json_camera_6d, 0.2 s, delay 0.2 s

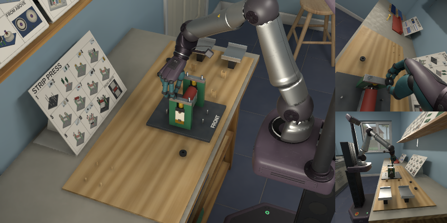R 24 -65 1687, 1 75 66, -64 51 -57, 17, tips 9 30 123, 25 60 124, 7 65 125, -10 41 57, -22 41 52. Base. Camera 1237, 0 -75 -66
{"arm": {"position": [0.024, -0.065, 1.687], "rotation": [0.766, 0.417, -0.489, -0.643, 0.507, -0.575], "gripper": 0.017, "thumb": [0.009, 0.030, 0.123], "index": [0.025, 0.060, 0.124], "middle": [0.007, 0.065, 0.125], "ring": [-0.010, 0.041, 0.057], "little": [-0.022, 0.041, 0.052]}, "base": [0.000, 0.000, 0.000]}

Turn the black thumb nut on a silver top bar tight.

{"arm": {"position": [0.024, -0.067, 1.687], "rotation": [0.383, 0.606, -0.697, -0.924, 0.258, -0.284], "gripper": 0.001, "thumb": [0.023, 0.061, 0.111], "index": [0.022, 0.047, 0.120], "middle": [0.005, 0.048, 0.117], "ring": [-0.010, 0.043, 0.056], "little": [-0.022, 0.042, 0.051]}, "base": [0.000, 0.000, 0.000]}
